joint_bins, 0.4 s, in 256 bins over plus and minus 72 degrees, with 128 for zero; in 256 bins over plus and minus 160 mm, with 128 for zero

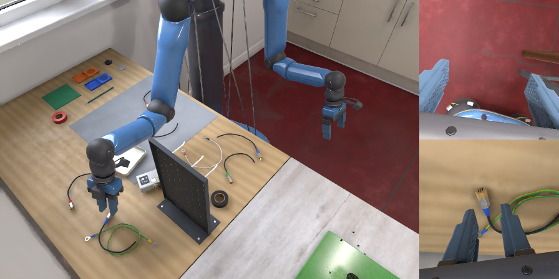R joints 57 25 92 2 -99 -5, 386 -679 811, 19 -24 -95, 79 61 0, 30. L joints 3 1 110 1 -92 -172, 502 236 730, 31 1 -95, 18 -98 5, 94. Torso joints 563. Base. Camera 979 -639 1700, -56 33 -76, 53 85 -3

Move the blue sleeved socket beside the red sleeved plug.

129 128 125 128 132 127 80 128 128 128 128 128 128 255 128 128 128 128
